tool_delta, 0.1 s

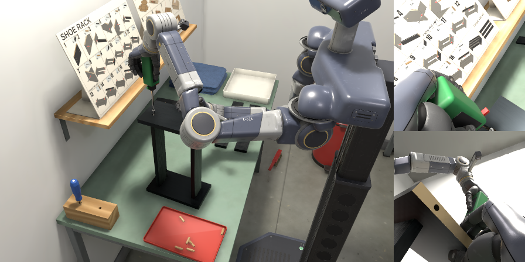R -44 724 1025, -69 0 -72, 1 -100 -1, 9, tips 14 33 124, 20 58 125, 2 58 125, -14 58 121, -29 57 109. L -151 553 1008, 4 100 6, 67 2 -74, 35, tips 18 -22 124, 25 -74 126, 5 -71 125, -12 -62 120, -28 -68 109. Base. Camera 1093, 0 62 79, 100 0 0

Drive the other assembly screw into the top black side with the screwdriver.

R500499500500501502491t507546472i499474486m502484492r501496499l501494498 L499500509499502502485t501452477i495533488m501515494r500501500l500500500 B500500500
